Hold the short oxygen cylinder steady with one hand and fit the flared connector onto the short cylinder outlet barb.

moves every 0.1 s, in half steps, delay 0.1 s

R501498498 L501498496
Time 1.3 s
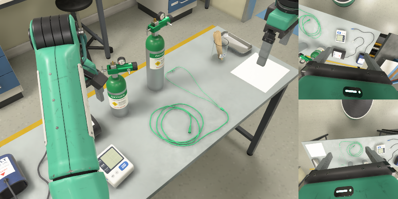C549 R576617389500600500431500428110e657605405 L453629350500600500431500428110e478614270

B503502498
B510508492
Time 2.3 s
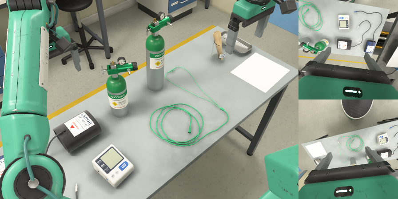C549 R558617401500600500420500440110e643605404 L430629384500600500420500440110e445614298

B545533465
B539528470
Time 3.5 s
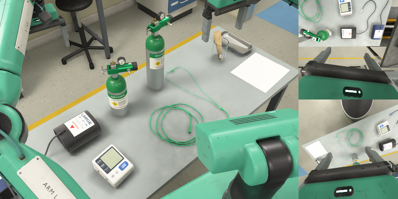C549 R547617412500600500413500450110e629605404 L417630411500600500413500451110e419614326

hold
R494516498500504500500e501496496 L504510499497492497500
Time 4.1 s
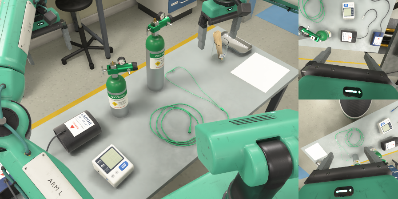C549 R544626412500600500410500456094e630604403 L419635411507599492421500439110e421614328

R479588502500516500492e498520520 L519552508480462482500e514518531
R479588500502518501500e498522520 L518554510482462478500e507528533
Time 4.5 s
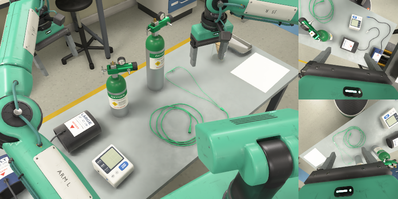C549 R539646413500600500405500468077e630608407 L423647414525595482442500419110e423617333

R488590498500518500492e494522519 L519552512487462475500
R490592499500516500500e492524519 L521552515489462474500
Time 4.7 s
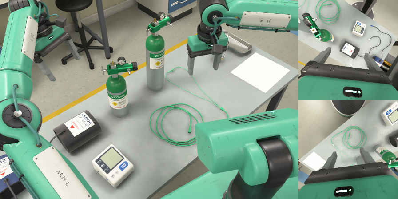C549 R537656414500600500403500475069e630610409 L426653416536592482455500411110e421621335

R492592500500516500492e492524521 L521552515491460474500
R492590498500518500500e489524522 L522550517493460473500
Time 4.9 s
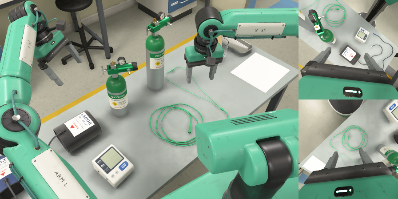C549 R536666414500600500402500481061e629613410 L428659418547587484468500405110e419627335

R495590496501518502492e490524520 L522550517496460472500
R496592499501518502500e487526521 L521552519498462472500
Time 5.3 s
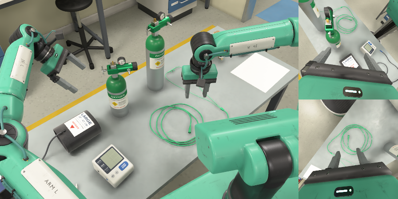C549 R535687414500600500400500495044e628618415 L433671422567575498497500400110e411635331

R499592498500516500492e480528523 L518548522504460472500
R499590498502518501500e479528523 L522546525506460473500
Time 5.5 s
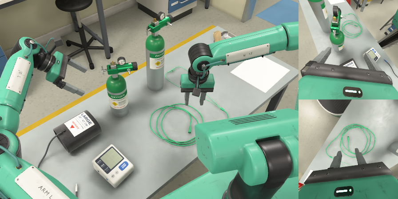C549 R534697414500600500400500501036e626621417 L435677425574567509513500401110e406640327

R501590498502518501500e472532523 L524546526508462473500
R501582498500516500500e477530522 L522540523509466476500
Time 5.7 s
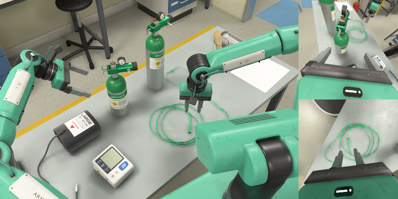C549 R534707414500600500400500508036e623624419 L437682428578559522527500404110e402645323

R501570498499514502500e485540523 L523532521510470480500
R501552498501510502500e494548521 L520520516508476486500
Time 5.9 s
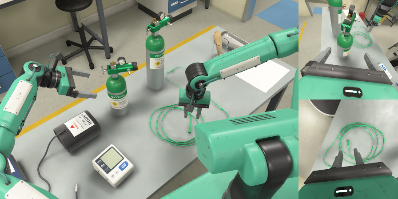C549 R534716414500600500401500514036e621627422 L439686430579551533539499408110e399650319

R502536499502506501500e497536516 L516510511507484490500
R502516499 L509504505504492495500
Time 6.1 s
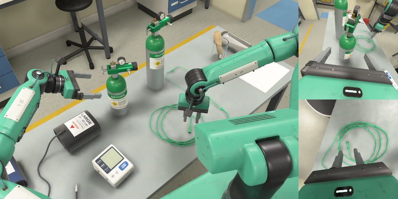C549 R534722414500600500402500517036e620632424 L441688432579546541546500411110e397653317

hold
R501498498
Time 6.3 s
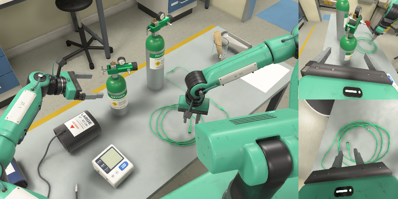C549 R534723414500600501402500518036e620634425 L442689433578545543548500412110e396654316

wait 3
L503496497
R501496498
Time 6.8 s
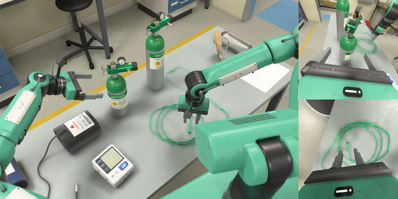C549 R534723414500600501402500518036e620634425 L442689433578545543548500412110e396654316

hold
hold
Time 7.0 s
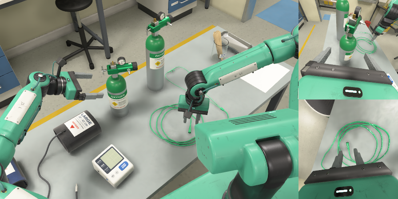C549 R534723414500600501402500518036e620634425 L442689433578545543548500412110e396654316

hold
R502516499500502500490 L521508508
R503534497 L542522519
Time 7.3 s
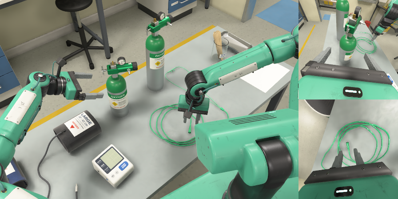C549 R534723414500600501402500518036e620633425 L442689433578545543548500412110e396654316

R502546499 L564534532
R502548499e490536514 L574538539
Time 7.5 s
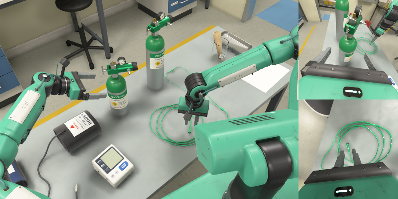C549 R534726414500600500402500519026e619635425 L446691435578545543548500412110e397655318

R502540499e496540513 L569536535502498499500
R502528499e499536510 L555528527
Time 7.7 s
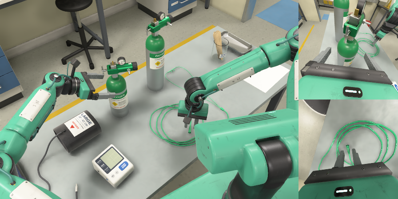C549 R534732414500600500402500519026e618639427 L454695439579545543548500412110e400657323

R501516498 L537516517
R501510498 L524512511
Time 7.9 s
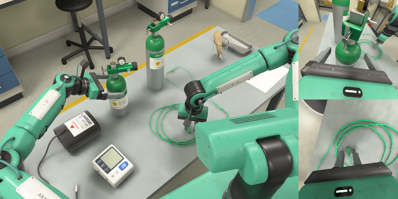C549 R535735414500600500402500519026e618643428 L460699443578544544549500413110e402659327

L511504505500500500500
R499500498
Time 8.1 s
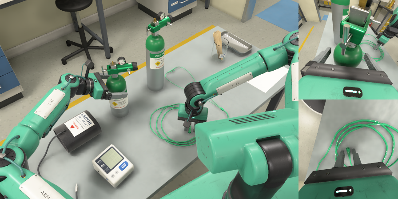C549 R535737414500600500402500519026e618644428 L463701444578544544549500413110e403660329

hold
R501498498500500500474 L501498496500500500460
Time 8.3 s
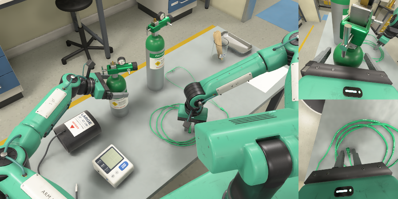C549 R534737414500600500402500519026e618644428 L464701445579544544549500413110e403660330

L501498498500500500460
L501498498500500500460
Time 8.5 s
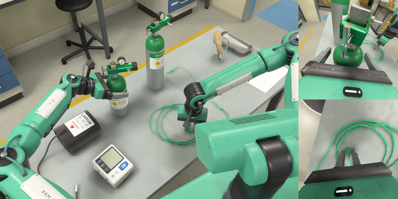C549 R534737414500600500402500519011e618644428 L464701444579544544549500413104e403660329

L501498496500500500477
hold
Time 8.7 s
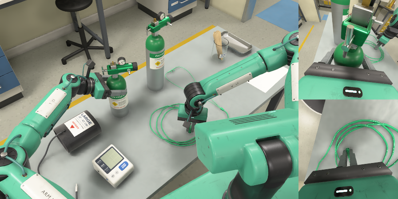C549 R534737414500600500402500519009e618644428 L464701445578544544549500413081e403660330

hold
hold
hold
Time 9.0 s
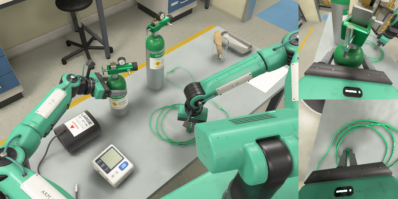C549 R534737414500600500402500519009e618644428 L464701445578544544549500413081e403660329

R492486498500514500500
R484472497500530500500
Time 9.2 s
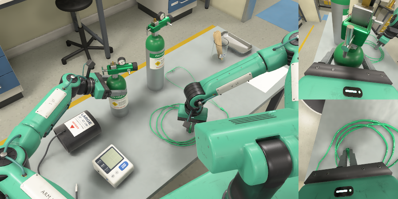C549 R534737414500600500402500520009e618644428 L464701445578544544549500413081e403660329

R473458498500544500500 L501498496
R467448498500554500500
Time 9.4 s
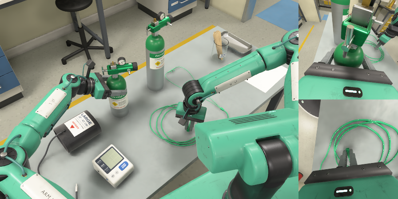C549 R532733414500600500406500533009e617643428 L464701445578544544549500413081e403660329

R463440499500562500500e466464496
R458436502500568500500e462458493
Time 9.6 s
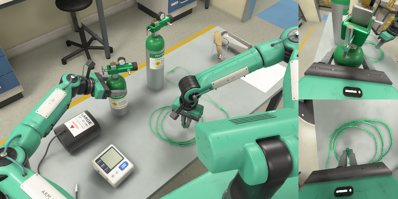C549 R528727414500600500415500553009e615640428 L464701445578544544549500413081e403660329

R456436501500570500500e462460493
R455438503500570500500e461464492
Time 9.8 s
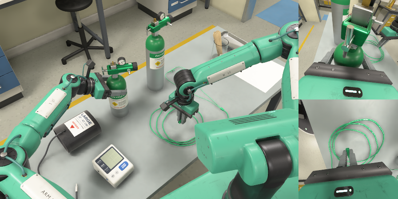C549 R523720415500600500432500574009e611635427 L464701445578544544549500413081e403660329

R453438505502570501500
R453440505502570501500
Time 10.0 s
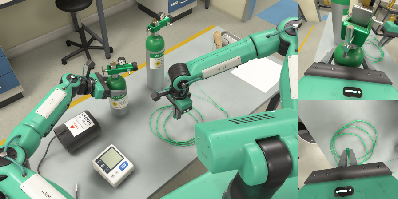C549 R519714415501600500454501589009e607631426 L464701445578544544549500413081e403660329

R452440507500570500500
R452442508499570502500e457462485
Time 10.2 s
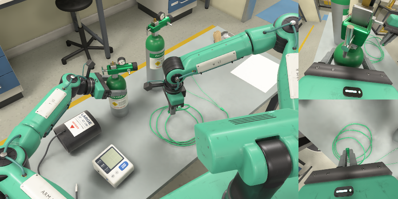C549 R513707416501600500479500598009e603627425 L463701445578544544549500413081e403660329

R449442510501570502500
R449444510502570501500
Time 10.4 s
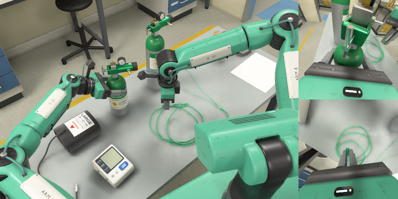C549 R508701417500600500506500600009e599622423 L464701445578544544549500413081e403660329

R448446512500568500500
R447448516500568500500
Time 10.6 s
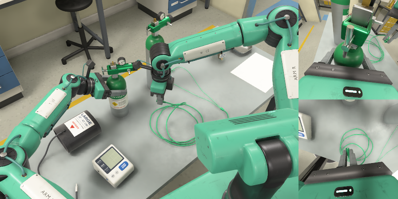C549 R502695418500600500532500595009e594618421 L463701445578544544549500413081e403660329

R445450517502570501500e443468475
R445452517502570501500e440468471
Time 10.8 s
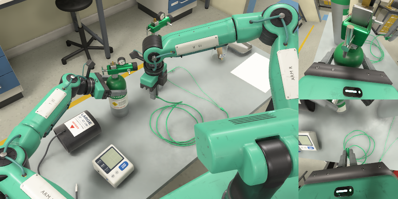C549 R496690420500600499555500583009e588615419 L464701445578544544549500413081e403660329

R443454516502570501500
R444458521502568501500
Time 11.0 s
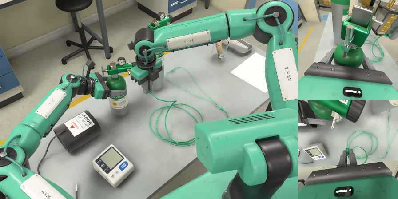C549 R490685422500600500575500566009e582611416 L463701445578544544549500413081e403660329

R448462520501562502500
R456470516499554502500
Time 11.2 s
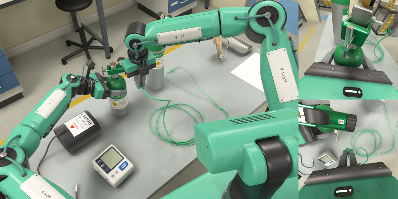C549 R483680425500600500589500545009e576609413 L463701445578544544549500413081e403660329

R465478512500542500500
R476486510502528501500
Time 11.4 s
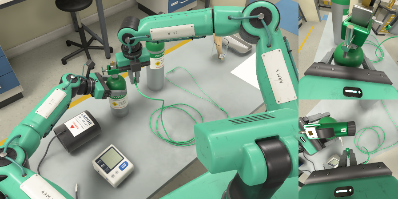C549 R478678427500600499596500527009e571608411 L463701445578544544549500413081e403660329

R489492503502514501500
hold
